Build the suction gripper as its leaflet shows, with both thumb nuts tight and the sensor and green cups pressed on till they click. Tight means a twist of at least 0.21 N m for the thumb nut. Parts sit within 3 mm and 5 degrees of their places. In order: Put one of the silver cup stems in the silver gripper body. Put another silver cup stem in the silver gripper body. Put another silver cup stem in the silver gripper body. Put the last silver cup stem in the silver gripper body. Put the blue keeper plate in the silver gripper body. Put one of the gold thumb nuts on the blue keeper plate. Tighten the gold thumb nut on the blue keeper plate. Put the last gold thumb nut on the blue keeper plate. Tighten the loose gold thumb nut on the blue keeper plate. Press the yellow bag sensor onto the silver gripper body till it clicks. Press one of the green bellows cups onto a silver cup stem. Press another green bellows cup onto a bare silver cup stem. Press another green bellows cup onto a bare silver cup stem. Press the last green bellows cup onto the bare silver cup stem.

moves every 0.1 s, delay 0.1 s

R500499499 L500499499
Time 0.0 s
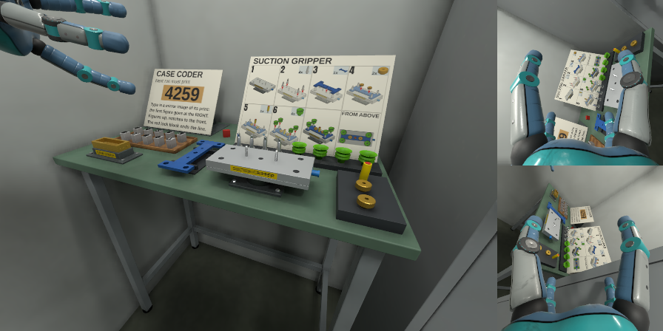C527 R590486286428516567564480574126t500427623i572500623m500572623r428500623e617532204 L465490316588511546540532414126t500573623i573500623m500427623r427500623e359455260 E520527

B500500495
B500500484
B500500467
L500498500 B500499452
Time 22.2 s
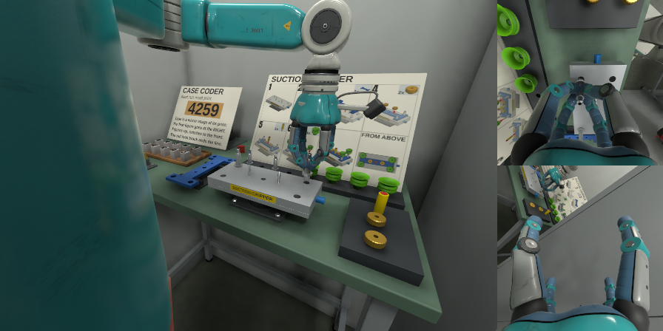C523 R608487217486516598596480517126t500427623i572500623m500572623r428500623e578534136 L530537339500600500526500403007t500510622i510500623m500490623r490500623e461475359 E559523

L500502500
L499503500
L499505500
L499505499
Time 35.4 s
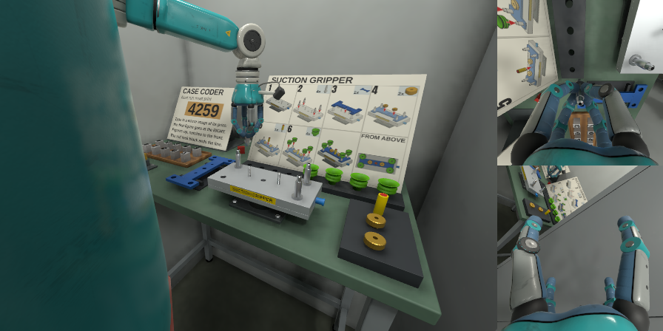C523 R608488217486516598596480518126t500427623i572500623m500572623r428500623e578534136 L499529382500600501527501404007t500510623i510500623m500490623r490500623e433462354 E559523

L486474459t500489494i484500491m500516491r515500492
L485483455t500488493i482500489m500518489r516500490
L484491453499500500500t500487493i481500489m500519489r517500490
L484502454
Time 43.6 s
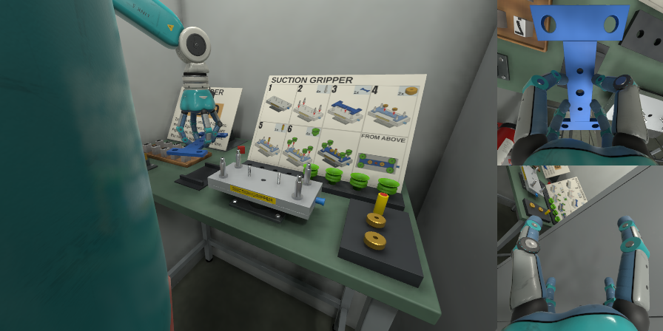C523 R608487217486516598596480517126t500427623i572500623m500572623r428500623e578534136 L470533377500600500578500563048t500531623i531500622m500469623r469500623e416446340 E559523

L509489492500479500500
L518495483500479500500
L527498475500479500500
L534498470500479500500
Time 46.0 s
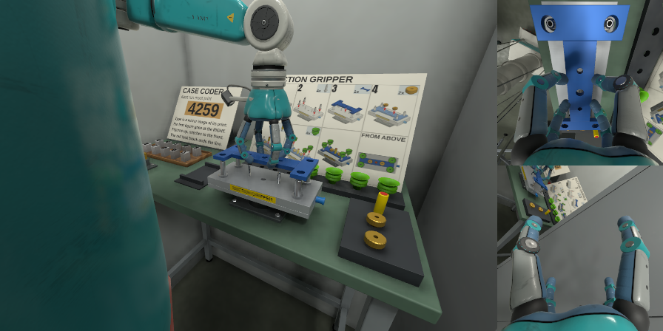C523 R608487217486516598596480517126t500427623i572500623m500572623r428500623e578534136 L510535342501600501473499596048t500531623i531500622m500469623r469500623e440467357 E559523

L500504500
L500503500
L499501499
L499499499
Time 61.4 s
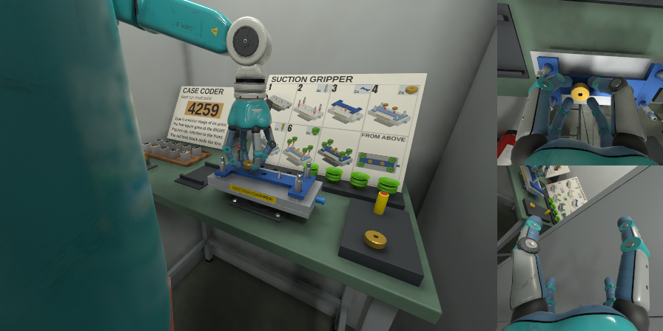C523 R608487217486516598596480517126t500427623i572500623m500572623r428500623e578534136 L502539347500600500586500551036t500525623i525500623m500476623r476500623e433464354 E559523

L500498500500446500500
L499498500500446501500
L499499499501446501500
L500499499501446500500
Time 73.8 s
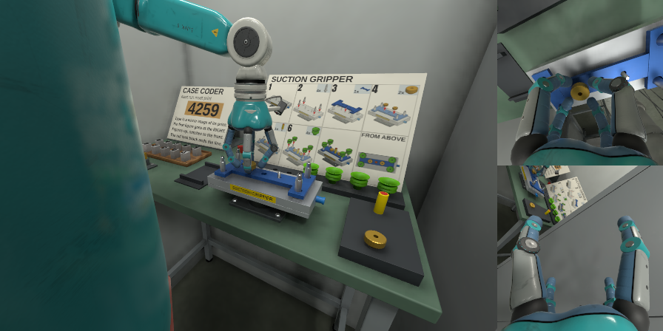C523 R608487217486516598596480517126t500427623i572500623m500572623r428500623e578534136 L502540347500600500599500512036t500525623i525500623m500476623r475500623e433465354 E559523

L500498500501446500500
L499499499501446500500
L499499500500446501500
L499498500500446501500
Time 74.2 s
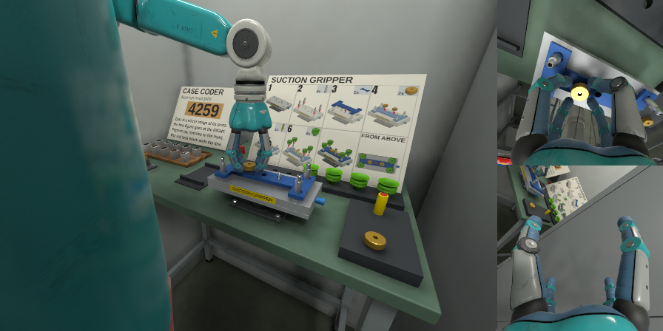C523 R608487217486516598596480517126t500427623i572500623m500572623r428500623e578534136 L502540347500600500559500581036t500525623i525500623m500476623r475500623e433465354 E559523

L500498500501446500500
L500498499501446500500
L500498499500446500500t500497500i496500500m500505500r504500500
L499499500500446501500t500496500i495500500m500506500e502497500
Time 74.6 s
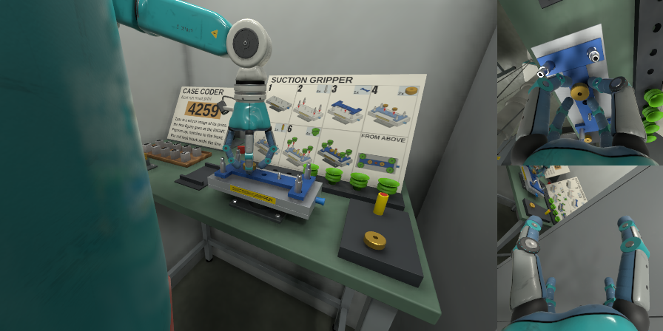C523 R608487217486516598596480517126t500427623i572500623m500572623r428500623e578534136 L502540347500600500482500598035t500524623i524500623m500476623r476500623e433465354 E559523

L499499500500446501500i495500500m500506500r504500500
L500498500501446500500t500496501i495500500m500506500r505500500
L499498500501453500500t500496500i495500500m500501499r505500500
L499498500500491500500t500496500i494500500r505500500
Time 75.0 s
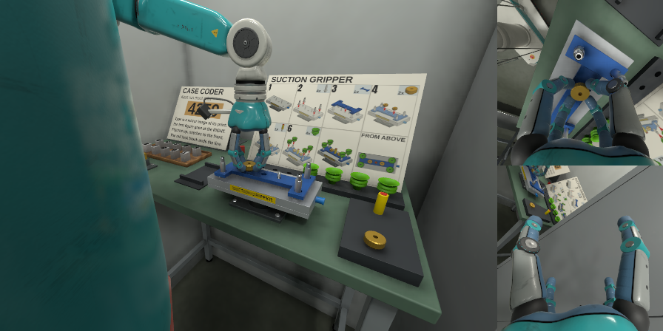C523 R608487217486516598596480517126t500427623i572500623m500572623r428500623e578534136 L502540347500600500418500558025t500519623i519500624m500481624r481500623e433464354 E559523

L500498500500532500500t500495500i499500499r501500500
L500498500500551500500t500497499i494500497m500508498r505500498
L500499500499554500500t500492496i486500493m500516494r513500494
L500499499499553499500t500489493i481500490m500520490r518500490
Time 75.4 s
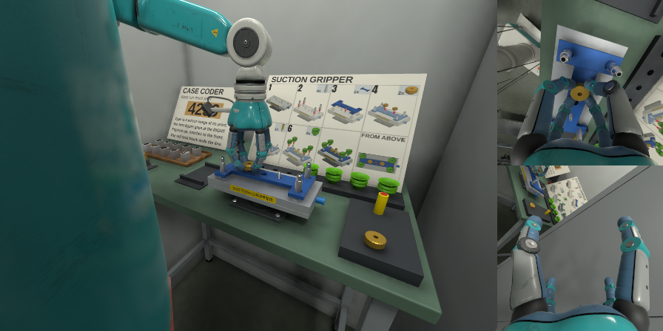C523 R608487217486516598596480517126t500427623i572500623m500572623r428500623e578534136 L502540347500600500467500594022t500517623i518500623m500482623r482500623e433465355 E559523

L500498499500554499500m500518491
L500498500500555500500t500489494m500518491
L500498500500554500500
L499498500499554499500r517500491
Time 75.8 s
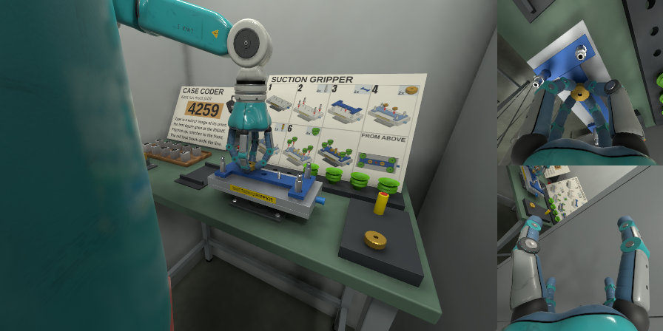C523 R608487217486516598596480517126t500427623i572500623m500572623r428500623e578534136 L502540347499600500546500589021t500517622i517500623m500483623r483500623e433465355 E559523

L499498500499554499500i481500490m500519490e500495499
L500498500500554500500t500488494r518500490
L500497500500554500500
L499497500499554499500m500520490r519500490
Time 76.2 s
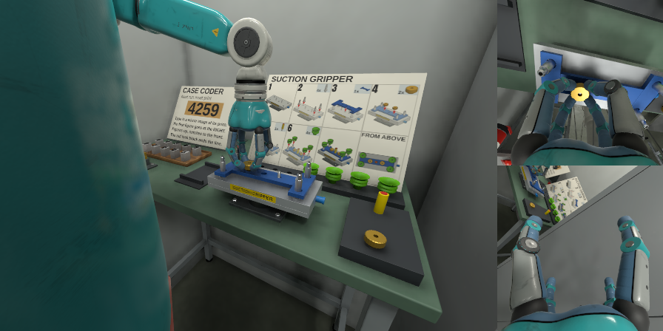C523 R608487217486516598596480517126t500427623i572500623m500572623r428500623e578533136 L502540347499600500596501528021t500517622i517500623m500483623r483500623e433464354 E559523

L499498500499555499500
L499498500500554499500
L499497500500554499500
L499497500500554500500
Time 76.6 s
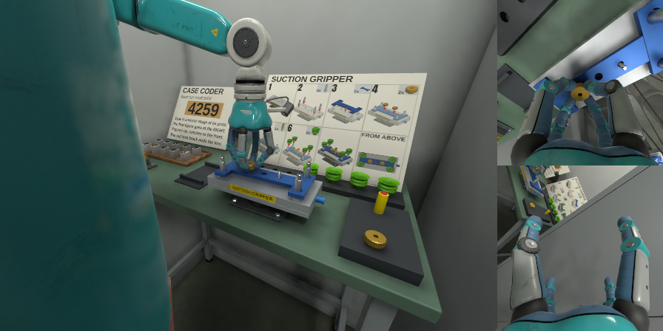C523 R608487217486516598596480517126t500427623i572500623m500572623r428500623e578533136 L502540347500600500586500448021t500517623i517500623m500483623r483500623e433464354 E559523

L500498500500554500500
L500498500499555500500
L499497500499554500500
L499497500499554499500
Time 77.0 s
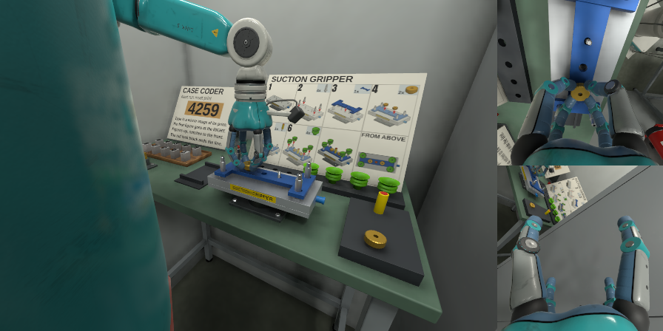C523 R608487217486516598596480517126t500427623i572500623m500572623r428500623e578533136 L502540347500600500521500402021t500517623i517500623m500483623r483500623e433465354 E559523

L499497500499554499500e499496499
L499497500500554500500
L500497500500554500500
L500497500499554500500
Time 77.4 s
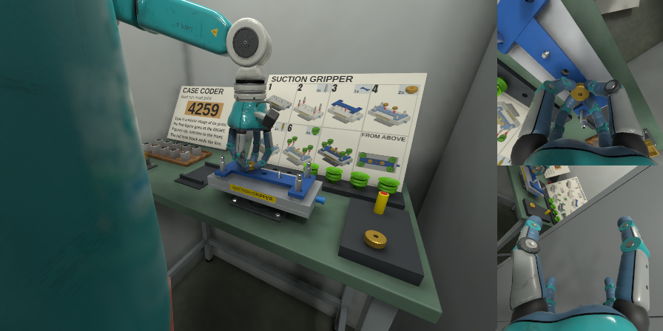C523 R608487217486516598596480517126t500427623i572500623m500572623r428500623e578533136 L502540347500600500443500418021t500517623i517500623m500483623r483500623e433464354 E559523

L499497500499554500500t500490496i485500493m500515493r515500493
L499497500500555499500t500497499i495500498m500505498r505500498
L500497500500551499500t500501500i501500500m500499500r499500500
L500498500500532500500t500502500i502500500m500498500r498500500
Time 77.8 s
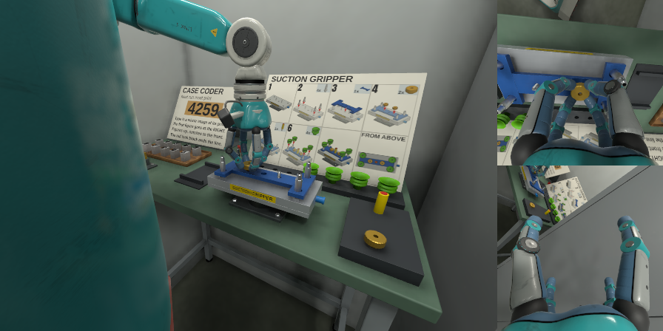C523 R608487217486516598596480517126t500427623i572500623m500572623r428500623e578533136 L502540347500600500401500483023t500518623i518500624m500482623r482500623e433464354 E559523

Lt500503499i503500499m500497499r497500499
Lt500504499i503500499m500496499r496500499
L499498499t500505500i505500500m500495500r495500500
Lt500503500
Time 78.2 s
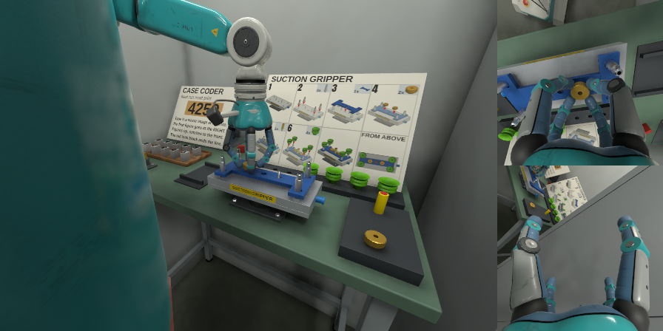C523 R608487217486516598596480517126t500427623i572500623m500572623r428500623e578534136 L502540347500600500400500493031t500523623i522500623m500478623r478500622e433464354 E559523

L499498499500496500500
L500499500500478500500m500498500e502496500
L499499500500457500500m500499500
L499498500500448500500
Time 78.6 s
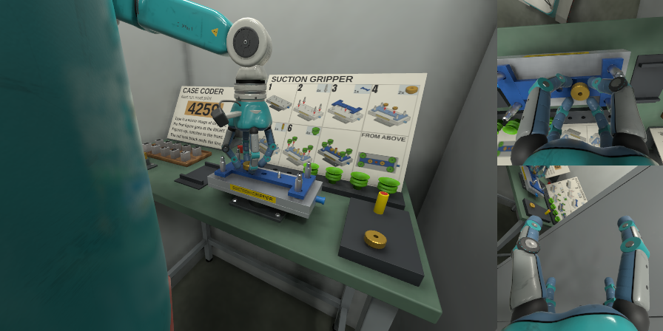C523 R608487217486516598596480517126t500427623i572500623m500572623r428500623e578534136 L502540347500600500408500461035t500524623i525500623m500476623r476500623e433463354 E559523

L499499499500446501500r499500500
L500499500501446501500
L500499500501446500500
L499498499500446500500
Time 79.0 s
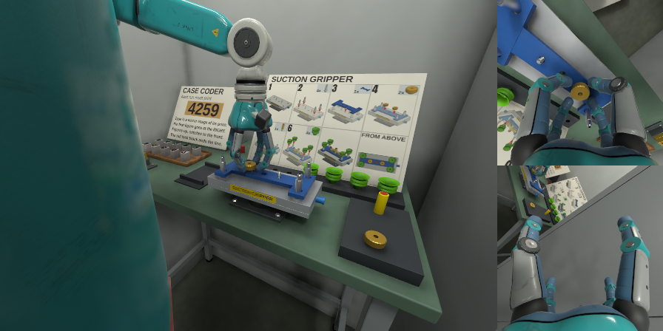C523 R608487217486516598596480517126t500427623i572500623m500572623r428500623e578534136 L502540347500600500465500406035t500524623i525500623m500476623r475500623e433464354 E559523

L499498499500446500500
L500498500501446500500
L500499500501446500500
L499499500500446501500
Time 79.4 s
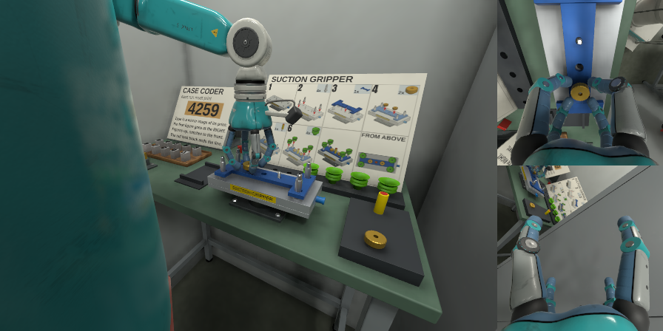C523 R608487217486516598596480517126t500427623i572500623m500572623r428500623e578534136 L502540347500600500544500410035t500524623i525500623m500476623r475500623e433464354 E559523

L499498500500445501500
L500498499501446500500
L500498499501446500500e501497500
L500498500500446500500
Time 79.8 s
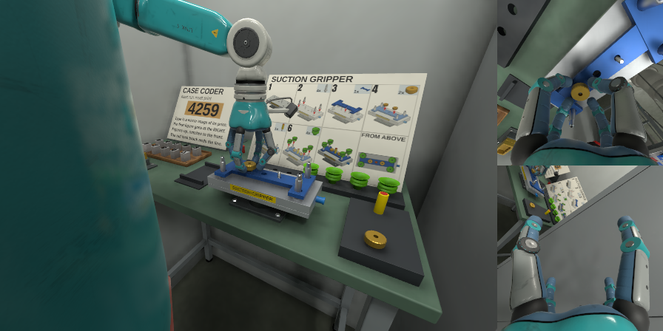C523 R608487217486516598596480517126t500427623i572500623m500572623r428500623e578534136 L502540347500600500596500472035t500524623i525500623m500476623r475500623e433465354 E559523

L499498500500446500500
L499499500501446501500
L499498500501446501500
L500498499501446500500
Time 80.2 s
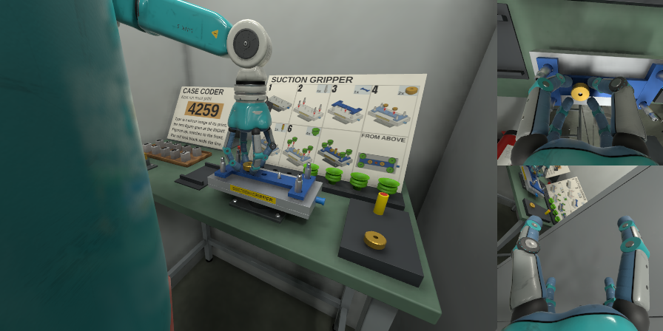C523 R608487217486516598596480517126t500427623i572500623m500572623r428500623e578534136 L502540347500600500586500550035t500524623i525500623m500476623r475500623e433465354 E559523

L500499499501446500500
L500499500500447500500
L499498500500446500500
L499498500500446501500
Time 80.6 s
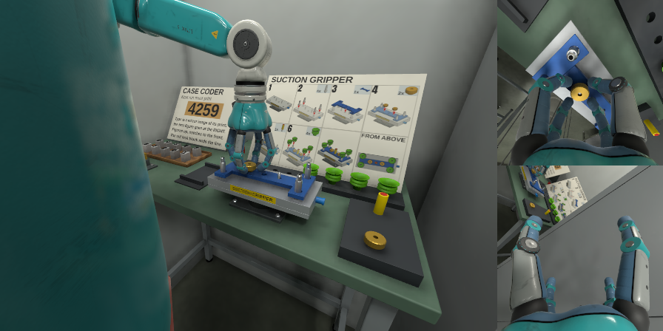C523 R608487217486516598596480517126t500427623i572500623m500572623r428500623e578534136 L502540347500600500523500597035t500524623i525500623m500476623r475500623e433465354 E559523

L499498499500446501500t500497500i495500500m500504500r504500500e502498500
L500499499501446500500t500496500m500505500
L500498500501446500500i494500499r504500500
L499498500500446501500t500496501i494500500m500505500r505500500
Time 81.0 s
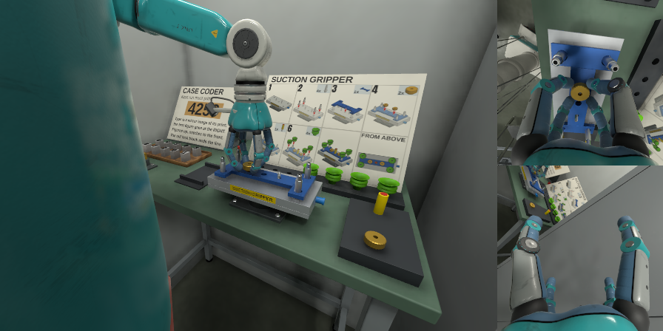C523 R608487217486516598596480517126t500427623i572500623m500572623r428500623e578534136 L502540347500600500445500583028t500521623i520500623m500479623r479500623e433465354 E559523

L499498500500453501500t500496500i495500500m500505500
L500499500500489500500t500496500i495500500m500505500r505500500
L500499500500529499500t500497500i500500499m500500499r501500500
L500498500500548499500t500491496i486500493m500514493r513500494
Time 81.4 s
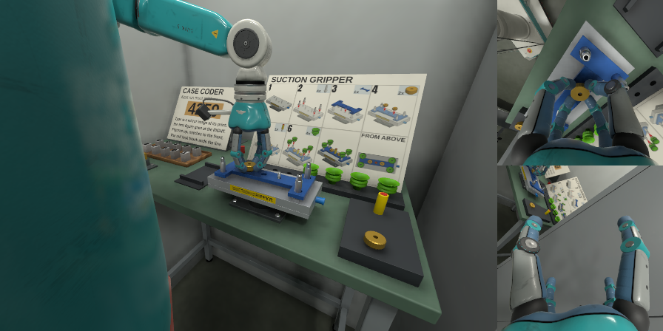C523 R608487217486516598596480517126t500427623i572500623m500572623r428500623e578534136 L502540347500600500431500572024t500518624i518500624m500481624r481500624e433465354 E559523

L500499500500552500500t500482490i473500483m500526484r525500485
L500499500500552500500t500477484i466500475m500534476r533500476
L500498499499551499500t500478485i467500476r531500478e500497500
L500498499499551499500m500532477
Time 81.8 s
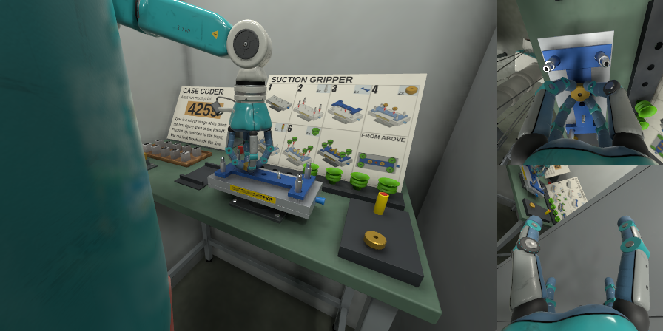C523 R608487217486516598596480517126t500427623i572500623m500572623r428500623e578534136 L502541347500600500502500600020t500516622i516500622m500483622r483500622e433465354 E559523

L500497499500552500500t500484490i474500484m500525484r524500485
L500497499500552500500t500485492i476500486m500524486r522500487
L500497499499552499500
L499497499499551499500
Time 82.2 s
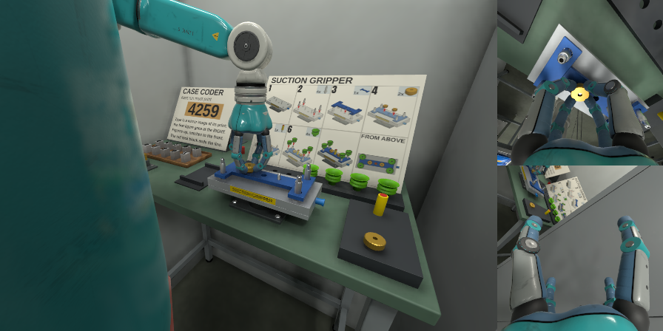C523 R608488217486516598596480517126t500427623i572500623m500572623r428500623e578534136 L502541347500600500572500570020t500516622i516500623m500483623r483500622e433466354 E559523

L499497499500551499500
L500498499500551500500
L499497499500551500500
L499497500499551499500e500496499
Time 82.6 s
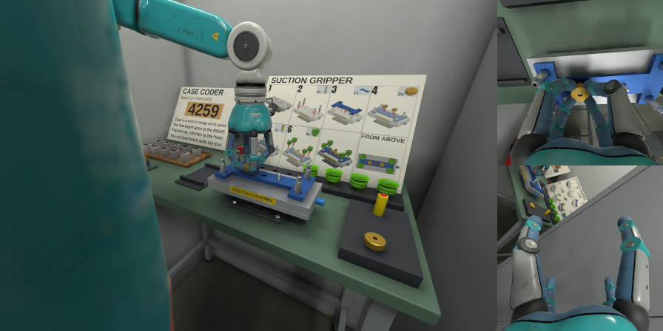C523 R608488217486516598596480517126t500427623i572500623m500572623r428500623e578534136 L502541347500600500599500510020t500516622i516500623m500483623r483500622e433466355 E559523

L499498500499552499500
L499497500500552500500
L499497500500552500500
L499497500499551500500t500484491
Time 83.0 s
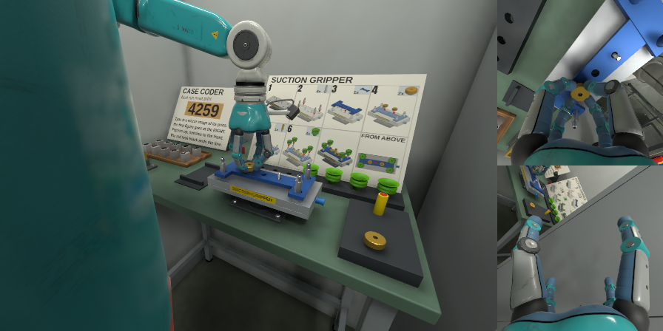C523 R608487217486516598596480517126t500427623i572500623m500572623r428500623e578534136 L502541347500600500578500437020t500517622i516500623m500483623r483500622e433465354 E559523

L499497500499551500500t500482490i473500483m500526484r526500484
L499497500500551499500t500483490i474500484m500525485r524500485
L499497500500551499500t500481488i472500481m500528482r527500482
L499497500500552500500t500479486i469500478m500530479r530500479
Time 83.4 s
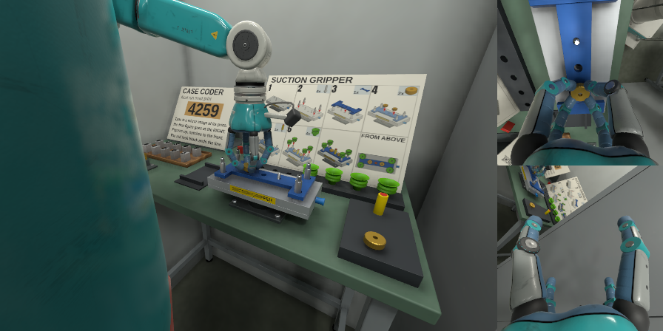C523 R608487217486516598596480517126t500427623i572500623m500572623r428500623e578534136 L502541347500600500503500400020t500517622i516500623m500483623r483500622e433465354 E559523

L499497500499549500500t500478486i468500477m500532478r531500478e501498500
L499497500499531500500
L499497500500511500500
hold
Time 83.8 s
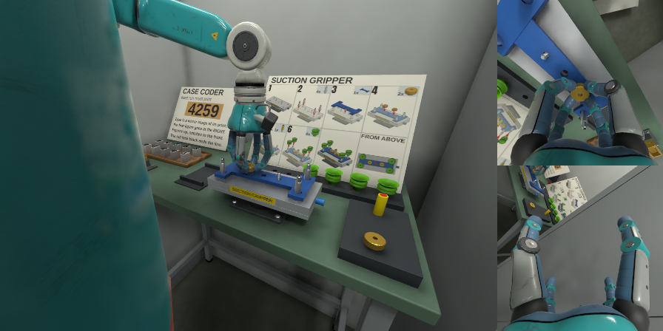C523 R608488217486516598596480517126t500427623i572500623m500572623r428500623e578534136 L502541347500600500458500409020t500516622i516500623m500483623r483500622e433465354 E559523

hold
L499497500500520500500
L499497500500537500500
L500497500500528500500
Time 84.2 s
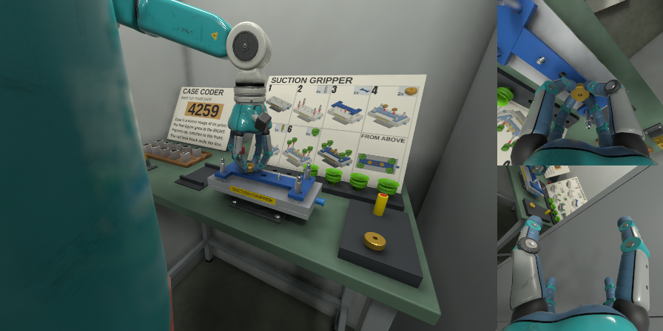C523 R608488217486516598596480517126t500427623i572500623m500572623r428500623e578534136 L502541347500600500436500423020t500516622i516500623m500483623r483500622e433465355 E559523

L500497500500511500500
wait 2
Lt500488494i482500491m500518491r517500491
Lt500499500i499500500m500501500r501500500
Lt500501500i501500500m500499500r499500500
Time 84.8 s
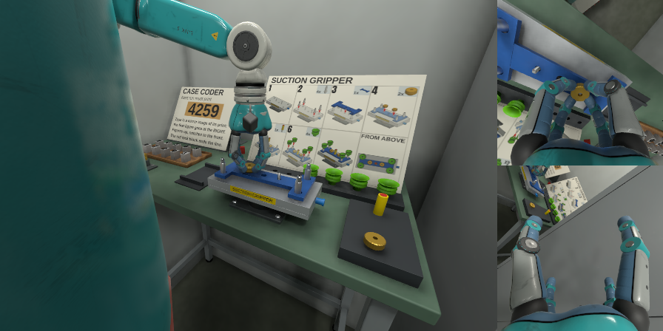C523 R608488217486516598596480517126t500427623i572500623m500572623r428500623e578534136 L502541347500600500430500429022t500517623i517500623m500482623r482500623e433465355 E559523

Lt500502500i502500500m500498500r498500500
Lt500503499i503500499m500497499r497500499
Lt500505499i506500499m500495499r496500499
Lt500505500m500495500r495500500
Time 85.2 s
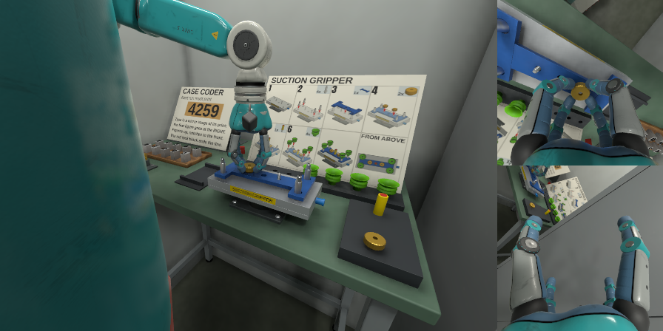C523 R608488217486516598596480517126t500427623i572500623m500572623r428500623e578534136 L502541347500600500429500430029t500522622i521500623m500479622r479500622e433465355 E559523

Lt500503500i504500500
L499492500500496500500t500502501i503500501m500497501r497500501
L499481500500489500500
L505473495500480500500t500501500m500498500
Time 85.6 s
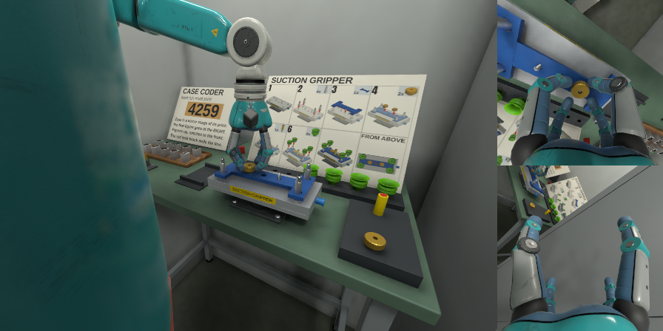C523 R608488217486516598596480517126t500427623i572500623m500572623r428500623e578534136 L502537347500600500434500424037t500525623i525500623m500475623r475500623e432463354 E559523

L514472487500471500500t500501500i501500500r499500500
L524477479500466501500e524506508
L531485473500465501500e537512510
L536492470501464500500e544516510
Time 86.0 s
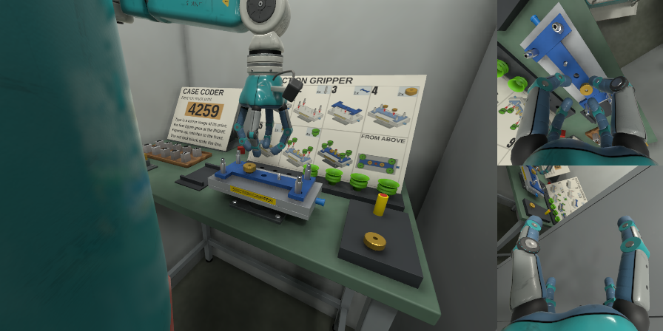C523 R608488217486516598596480517126t500427623i572500623m500572623r428500623e578534136 L511528339500600500477500403039t500526623i526500623m500474623r474500623e442465357 E559523

L536497469501464500500
L535500469500464500500
L535503469500464500500
L535506469501464500500
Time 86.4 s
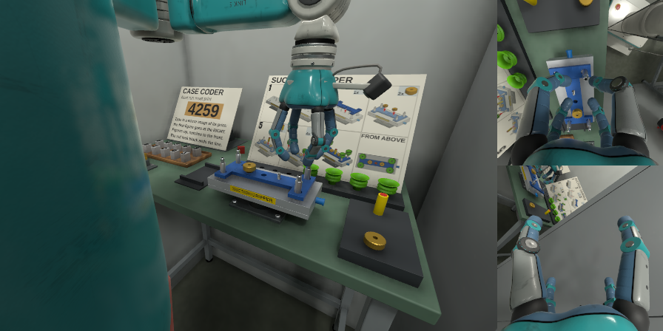C523 R608487217486516598596480517126t500427623i572500623m500572623r428500623e578534136 L528529325500600500530500405039t500526623i526500623m500474623r474500623e463473359 E559523

L535509470501464500500
L533513471500464500500
L531519473500464500500
L526523477501466499500
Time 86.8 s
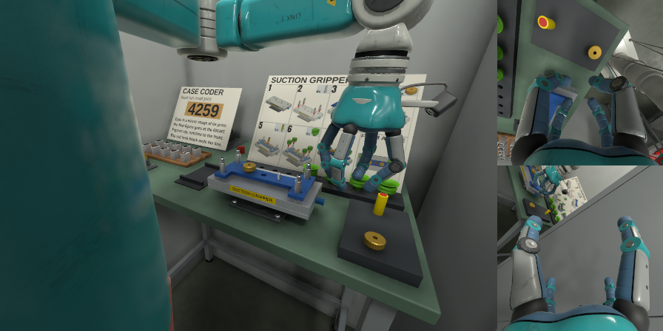C523 R608488217486516598596480517126t500427623i572500623m500572623r428500623e578534136 L543535313499600500575500434039t500526623i526500623m500474623r474500623e484482354 E559523

L520526482501469499500
L512524488500474499500
L505519494500480499500
L501512498500488500500
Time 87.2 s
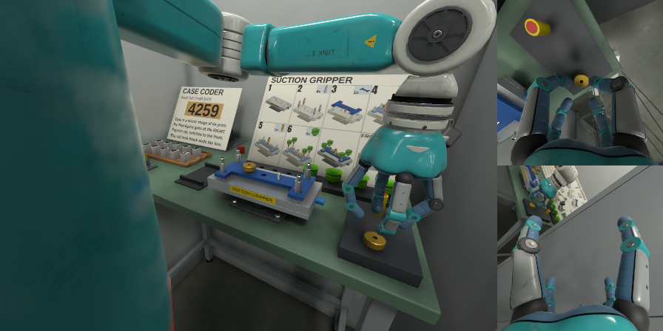C523 R608488217486516598596480517126t500427623i572500623m500572623r428500623e578534136 L549545308500600500594500465039t500526623i526500623m500474623r474500623e490488351 E559523

L500504500500495500500
hold
hold
hold
L498503499
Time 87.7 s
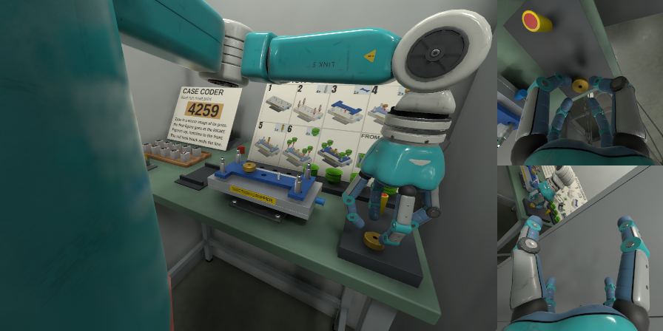C523 R608487217486516598596480517126t500427623i572500623m500572623r428500623e578534136 L549547307500600500596500473039t500526623i526500623m500474623r474500623e491490350 E559523

L498507498
L498509498
L499509499t500496500i496500500m500504500r504500500
L500507500t500495500i495500500m500505500r505500500
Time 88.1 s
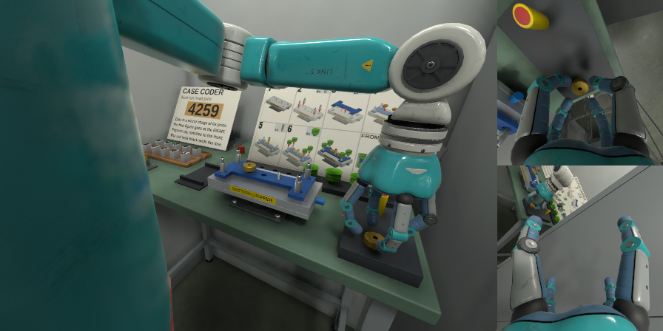C523 R608488217486516598596480517126t500427623i572500623m500572623r428500623e578534136 L549551307500600500596500473039t500526623i526500623m500474623r474500623e490492350 E559523

L500504500t500495500i495500500r505500500
Lt500495500i495500500m500505500r505500500
Lt500495500i495500500m500505500r505500500
Lt500495500i495500500m500505500r505500500
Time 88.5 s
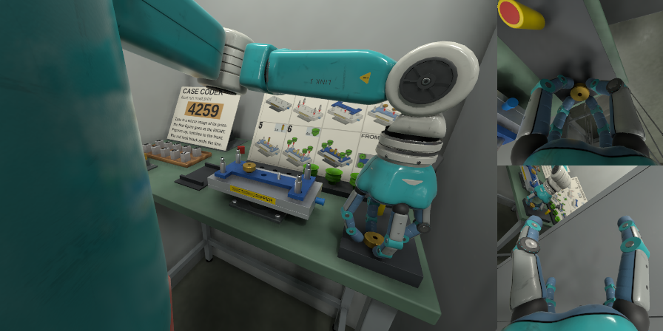C523 R608488217486516598596480517126t500427623i572500623m500572623r428500623e578534136 L549553307500600500596500472029t500520623i521500623m500479623r479500623e490494349 E559523

Lt500495500i494500500m500505500r505500500
L499497500500499500500t500497498i495500498m500504498r505500498
L498492500501492500500t500491495i486500493m500514493r514500493
L498485500501483500500t500485491i478500487m500522487r522500487e500492502
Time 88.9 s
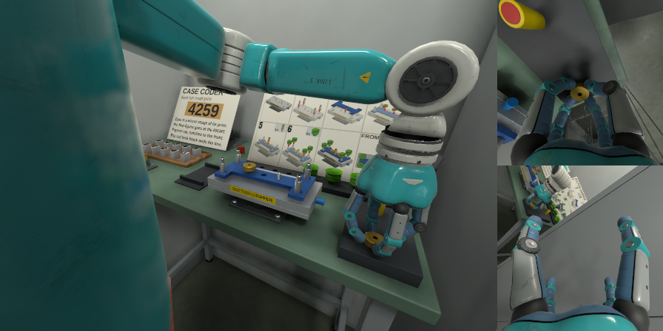C523 R608488217486516598596480517126t500427623i572500623m500572623r428500623e578534136 L549553307500600500597500475023t500517624i518500624m500481624r482500624e490493350 E559523

L497477502500473500500t500483490i476500485m500524486r524500485
L494473505500465500500t500484491r523500486
L490471510500462500500
L486472513500462500500
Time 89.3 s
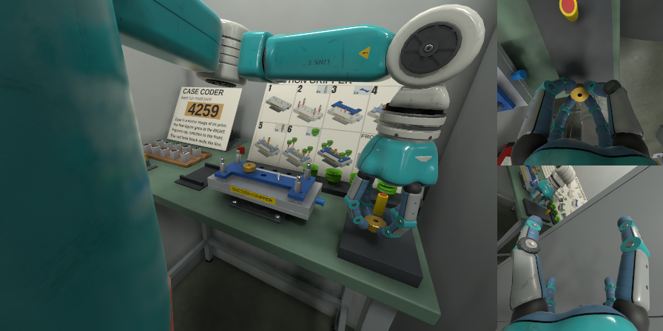C523 R608488217486516598596480517126t500427623i572500623m500572623r428500623e578534136 L547544309500600500598500518020t500516622i517500623m500483623r483500623e487489352 E559523

L482475516500462500500
L480478519501462501500
L479482521501461501500
L478485521500461500500
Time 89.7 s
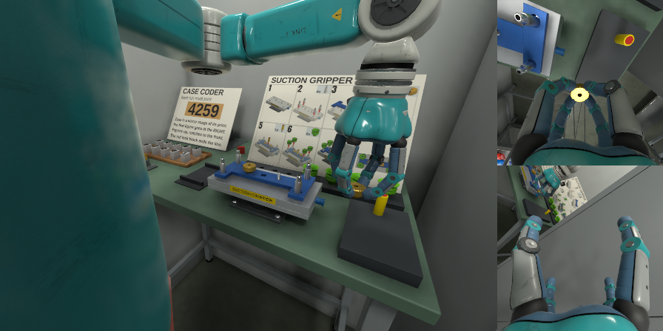C523 R608488217486516598596480518126t500427623i572500623m500572623r428500623e578534136 L539534317500600500572500569020t500516622i517500623m500483623r483500623e477483356 E559523

L476488522500462500500
L476491523500462500500
L476494523500462501500
L476496523500461501500
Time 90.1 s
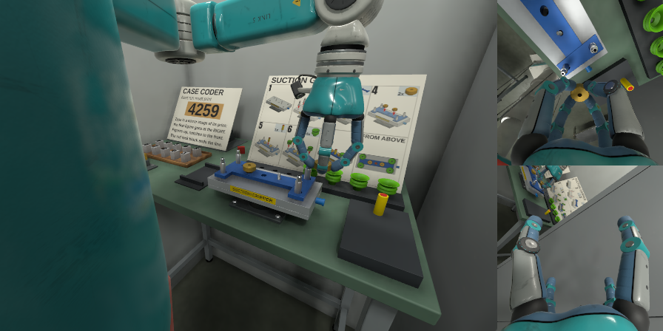C523 R608488217486516598596480518126t500427623i572500623m500572623r428500623e578534136 L529530327501600500522500598020t500516622i517500623m500483623r483500623e462479359 E559523

L477500522501461500500
L479504520501462500500
L483507515500465501500
L488508511500469500500e485494499
